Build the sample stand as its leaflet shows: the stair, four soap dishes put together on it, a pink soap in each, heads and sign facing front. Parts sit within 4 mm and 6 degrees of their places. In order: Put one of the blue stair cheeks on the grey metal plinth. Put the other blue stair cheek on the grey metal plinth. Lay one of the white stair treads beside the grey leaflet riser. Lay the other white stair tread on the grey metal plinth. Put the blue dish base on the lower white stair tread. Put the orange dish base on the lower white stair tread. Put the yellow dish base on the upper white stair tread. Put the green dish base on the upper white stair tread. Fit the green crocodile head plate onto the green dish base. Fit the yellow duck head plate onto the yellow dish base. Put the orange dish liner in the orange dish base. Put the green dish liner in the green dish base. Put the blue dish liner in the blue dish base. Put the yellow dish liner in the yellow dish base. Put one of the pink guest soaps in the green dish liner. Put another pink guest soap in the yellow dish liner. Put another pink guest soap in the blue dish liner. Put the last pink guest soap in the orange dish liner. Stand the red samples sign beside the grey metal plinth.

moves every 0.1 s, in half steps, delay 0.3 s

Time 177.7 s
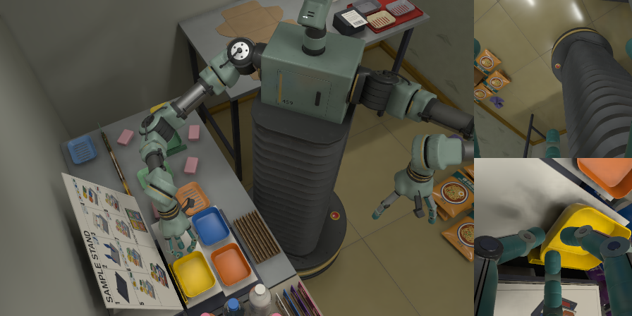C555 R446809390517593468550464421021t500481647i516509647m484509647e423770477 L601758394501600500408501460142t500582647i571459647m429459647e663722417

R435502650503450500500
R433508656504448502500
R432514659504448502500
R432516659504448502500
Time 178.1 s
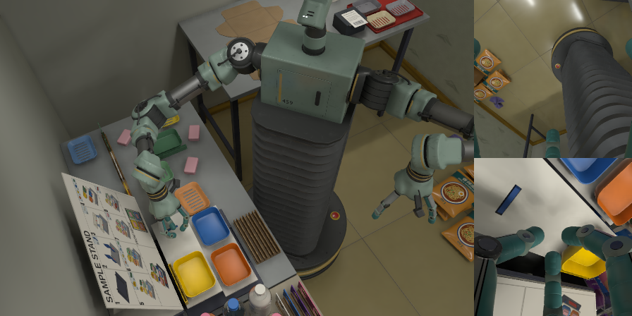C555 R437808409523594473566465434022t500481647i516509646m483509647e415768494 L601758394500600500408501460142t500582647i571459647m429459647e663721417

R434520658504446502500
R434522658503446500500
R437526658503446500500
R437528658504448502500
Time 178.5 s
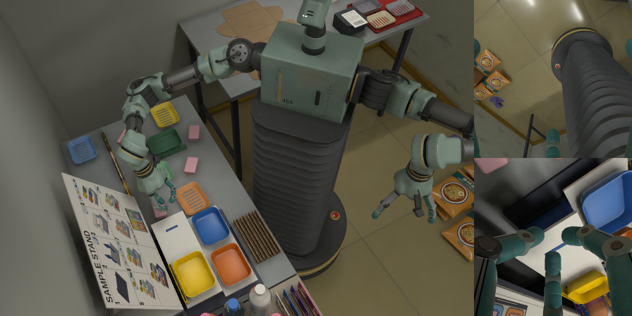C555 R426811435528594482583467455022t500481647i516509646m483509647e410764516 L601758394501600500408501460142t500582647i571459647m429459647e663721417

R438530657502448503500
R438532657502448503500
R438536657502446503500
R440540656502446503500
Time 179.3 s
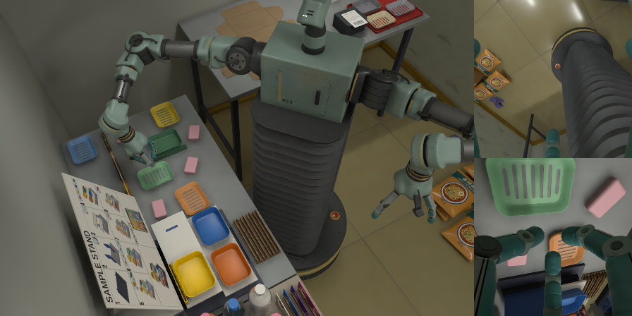C555 R405823486531595502595469508022t500481647i516509646m483509647e409742547 L600758394501600500408501460142t500582647i571459647m429459647e663721417

R472552599500462503500
R482550579500468503500
R492546556500476503500
R498538537500482503500
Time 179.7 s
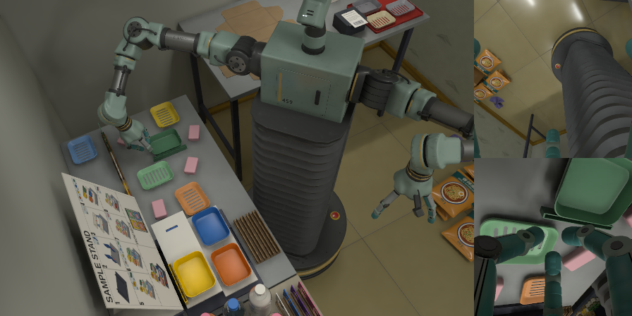C555 R398832506527596510590471532022t500481647i516509646m483509647e410733550 L600758394501600500408501460142t500582647i571459647m429459647e663721416

R501524522
hold
hold
hold
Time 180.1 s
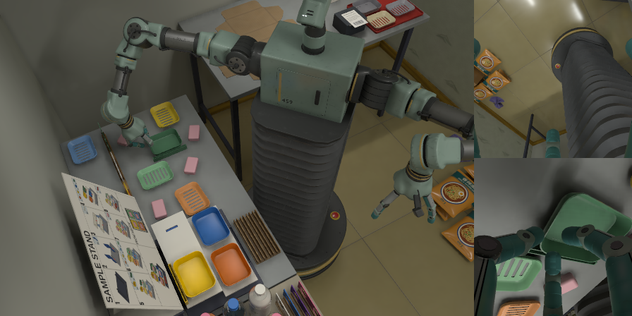C555 R397839514525596512586472542022t500481647i516509646m483509647e410734550 L600758394501600500408501460142t500582647i571459647m429459647e663721416

hold
hold
hold
R504496499
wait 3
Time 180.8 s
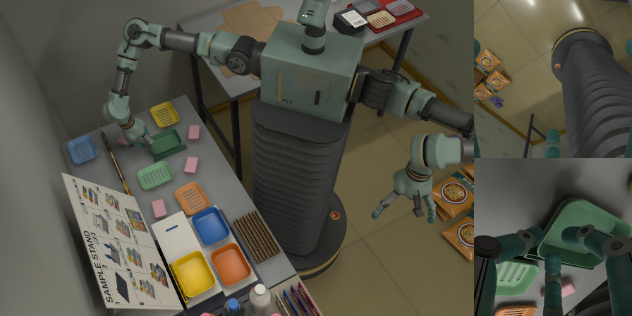C555 R397839514525596513586472543022t500481647i516509646m483509647e410734550 L600758394501600500408501460142t500582647i571459647m429459647e663721416

hold
R505510504
R509524506500498500500
R513538508
R512540506
R510538507
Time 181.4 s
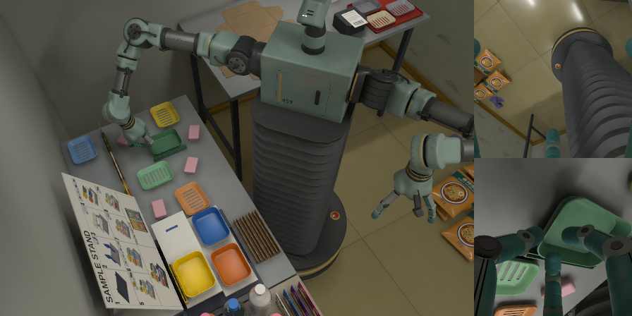C555 R397839514525596512586472543022t500481647i516509646m483509647e410734550 L600758394501600500408501460142t500582647i571459647m429459647e663721416

R509532506
R508520504
hold
R504502502
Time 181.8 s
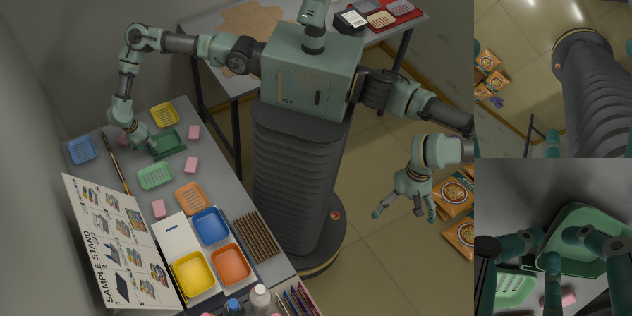C555 R399846515525596513586472543022t500481647i516509646m483509647e410739550 L600758394501600500408501460142t500582647i571459647m429459647e663721416

hold
hold
hold
Rt500506500i496498500m504498500
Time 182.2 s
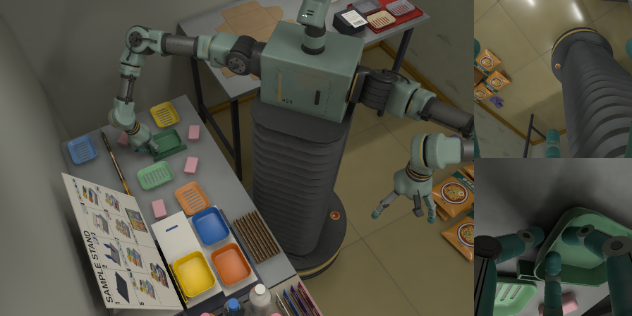C555 R400849515525596513586472543022t500481647i516509646m483509647e410741550 L600758394501600500408501460142t500582647i571459647m429459647e663721416

hold
Rt500506500i496498500m504497500
Rt500506500i496498500m505497500
Rt500506500i496498500
Rt500506499i496497500m505497500
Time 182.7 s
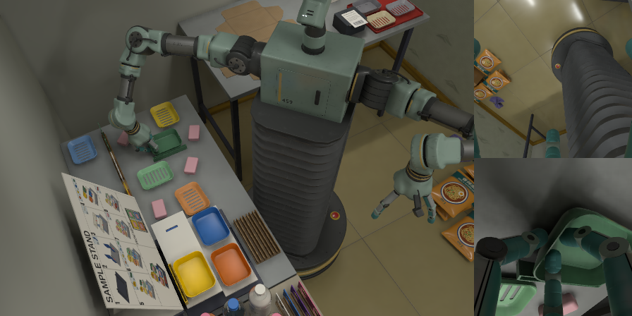C555 R400849515525596513586472543014t500486647i513508646m486508647e410741550 L600758394501600500408501460142t500582647i571459647m429459647e663721416

Rt500501499i496497500m501499500
Ri495497500
Ri495496499
Rt500505498i495496497m506496497
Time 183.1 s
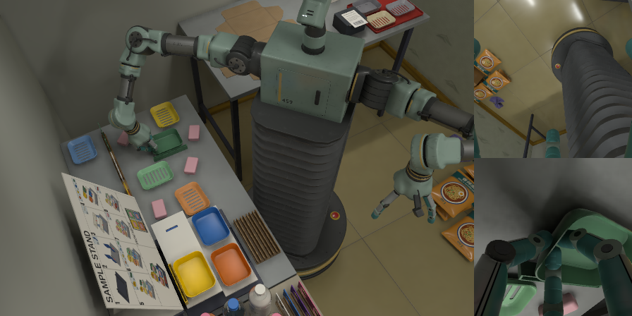C555 R399849515525596513586472543006t500491648i510506647m490506648e410741550 L600758394501600500408501460142t500582647i571459647m429459647e663721416

Rt500515492i485490488m517490489
Rt500522487i476485480m526485481
R501486502502502496500t500524484i474484477m526484478
R502464499504504489500t500523485i475484478
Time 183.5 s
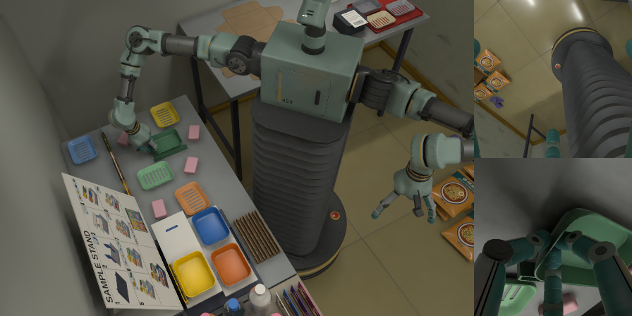C555 R399849515525596513586472543002t500490647i506505647m492505646e410741550 L600758394501600500408501460142t500582647i571459647m429459647e663721416

R501440492505512486500
R506420481504522489500
R513410460501534494500
R523404437502544499500
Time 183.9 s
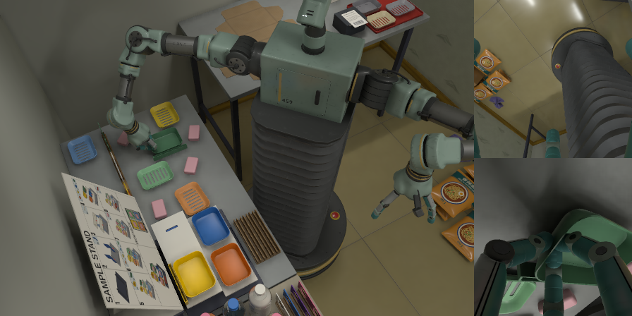C555 R400845515529595514585468541000t500492646i505504646m494504645e410740550 L600758394501600500408501460142t500582647i571459647m429459647e663721416

R534404409500554500500
R542408383500560500500
R547416364499566498500
R550424351499568498500
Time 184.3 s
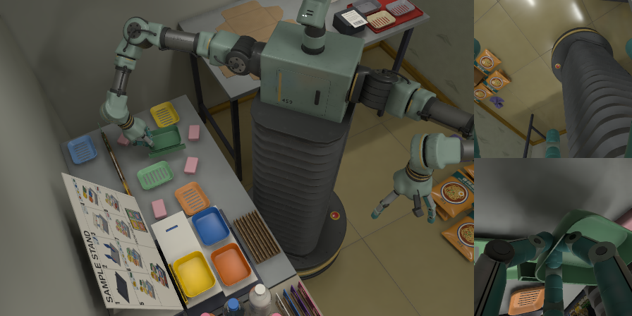C555 R402831506533594508592466521000t500492646i505504645m494504645e410732550 L600758394501600500408501460142t500582647i571459647m429459647e663721416

R553434345500570497500
R555442341500570497500
R555450338499570498500
R555458338500570500500
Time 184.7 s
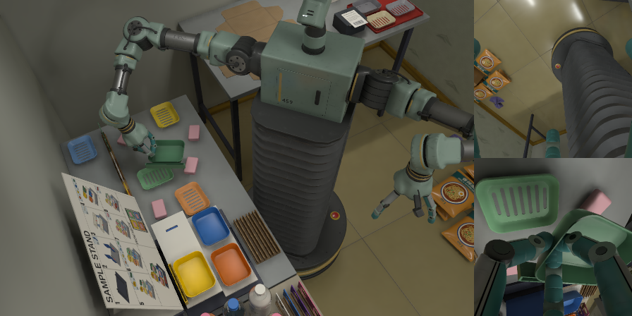C555 R410818482534594495593466487000t500492646i505504645m494504645e410737548 L600758394501600500408501460142t500582647i571459647m429459647e663721416

R556464335500570500500
R559470332500570500500
R557478337498568501500i476484479
R554486349498564501500
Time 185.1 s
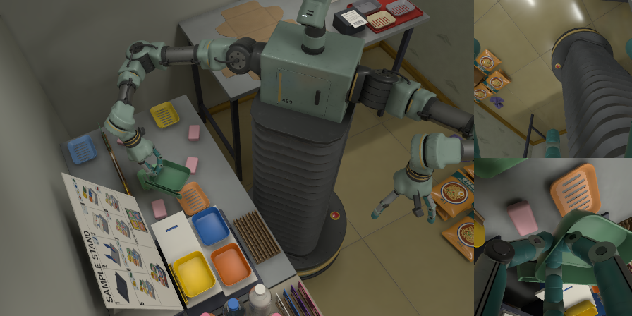C555 R419812456530594483581466453000t500492646i505504646m494504645e409756536 L600758394501600500408501460142t500582647i571459647m429459647e663721416

R547496369498556501500
R539504393499548498500
R530514417497538500500
R521520441497530500500
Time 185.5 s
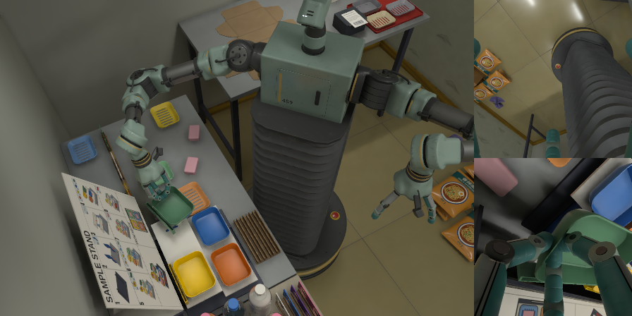C555 R427809430522594474560466427000t500492646i505504646m494504645e410766515 L600758394501600500408501460142t500582647i571459647m429459647e663721417

R513520465498520501500
R508512484
R504504495
hold
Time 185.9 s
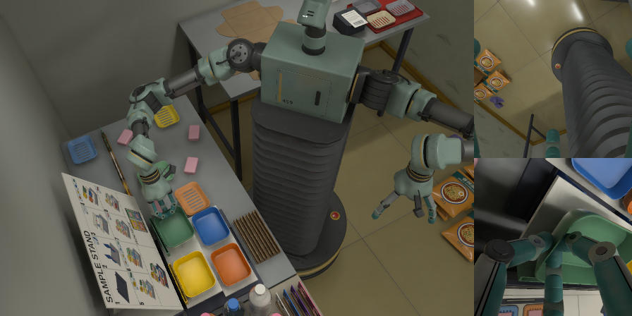C555 R431812419517594470546466418000t500492646i505504646m494504645e413769506 L601758394501600500408501460142t500582647i571459647m429459647e663721417

hold
hold
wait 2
R500498503
hold
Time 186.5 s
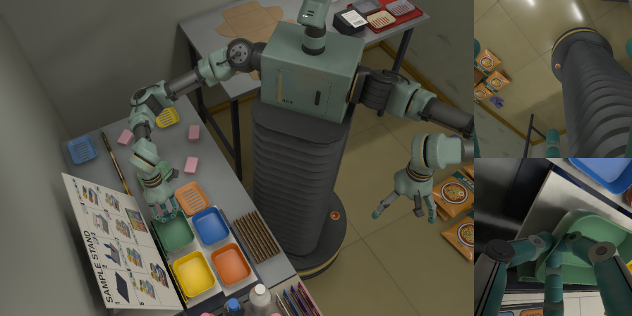C555 R431813417516594470543466417000t500492646i505504646m494504645e414771504 L601758394501600500408501460142t500582647i571459647m429459647e663721417

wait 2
R500508503501500502500
R499516506502500503500
R499524506
R500522503
R500514503t500523485i477484480
hold
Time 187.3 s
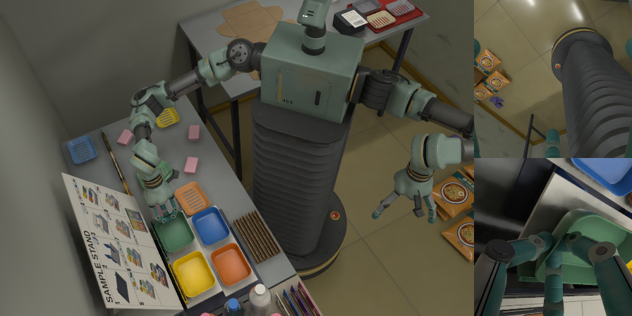C555 R431815417515594470544467416000t500492646i505504646m494504645e414771504 L601758394501600500408501460142t500582647i571459647m429459647e663721417

R500500503
hold
hold
Rt500512493i487491491m514492490
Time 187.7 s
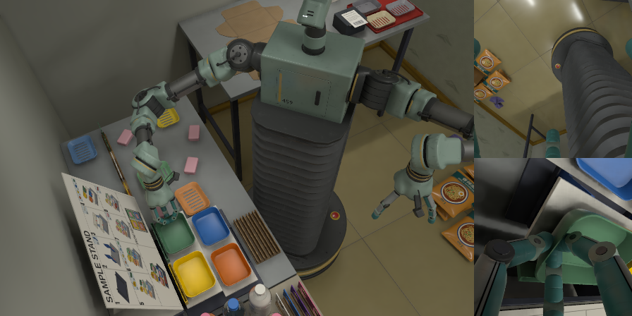C555 R431818418514595471544467416000t500492646i505504646m494504645e414773504 L601758394501600500408501460142t500582647i571459647m429459647e663721417

Rt500499500i499500500m501500500
Rt500499500i501501500m499501500
Rt500498500i502501500m498501500
Rt500497499i503501499m497501499
Rt500496500i504502500m496501500
Rt500496500i505502500
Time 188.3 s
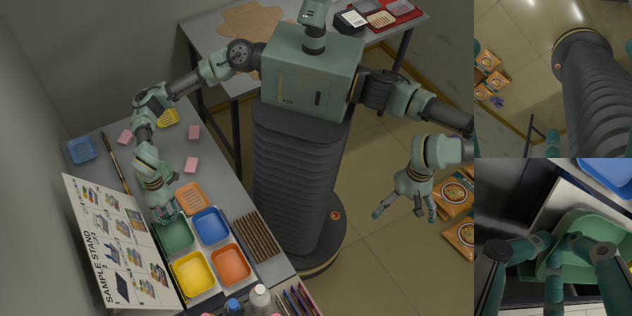C555 R431818418514594471544467416003t500490647i507506646m493506646e414773504 L601758394501600500408501460142t500582647i571459647m429459647e663721417

Ri504501501m497501501
R501490504t500499500m498501501
R499478508
R496466511i501500500
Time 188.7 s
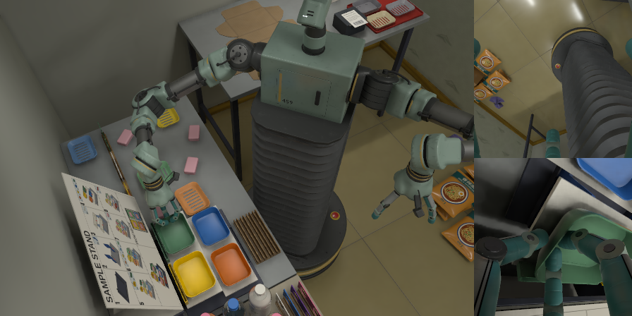C555 R431818418514595471544467416011t500486646i511508646m489507646e414773504 L601758394501600500408501460142t500582647i571459647m429459647e663721417

R494460515m499500500
R495464514
R497476510
hold
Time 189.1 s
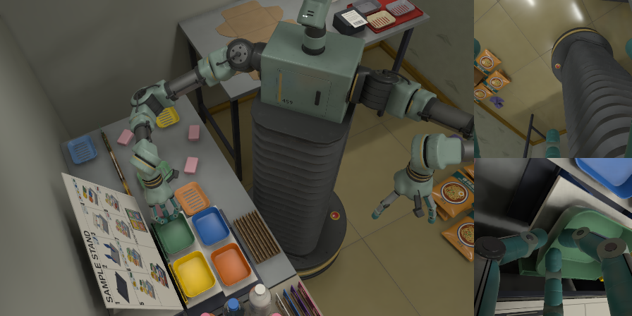C555 R430815418514595471544467416013t500485646i512508647m488508647e414771505 L601758394501600500408501460142t500582647i571459647m429459647e663721417

hold
hold
R491486514501506502500t500497500i503501500m497501500
R480476530502514503500e492486519
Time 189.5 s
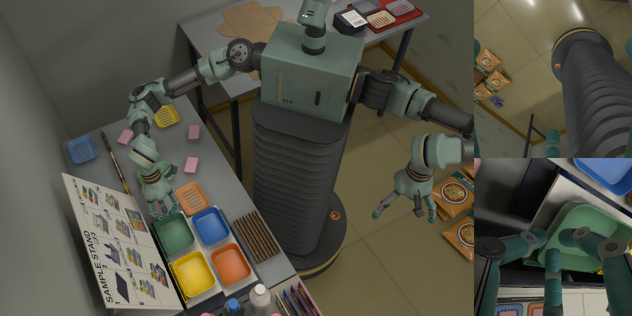C555 R430811420514595471544467416014t500485646i513508646m487508646e412769506 L601758394501600500408501460142t500582647i571459647m429459647e663721417

R464472552505524504500
R450476573507532502500m499501500
R432486596508542501500
R416492614511550502500
R405500627511556502500
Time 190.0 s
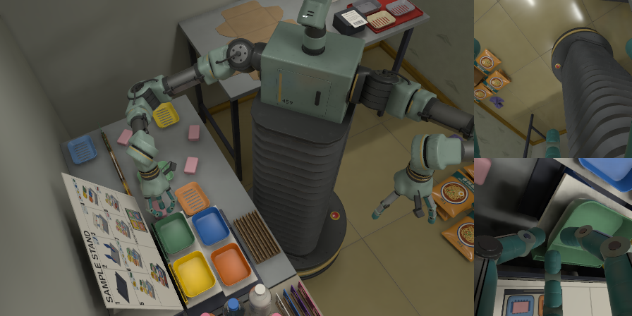C555 R426809424511595471537469412020t500482646i515509646m485508646e410765512 L601758394501600500408501460142t500582647i571459647m429459647e663721417

R402506632513558500500
R401510635513558500500
R401514635513558500500
R400516633513558498500
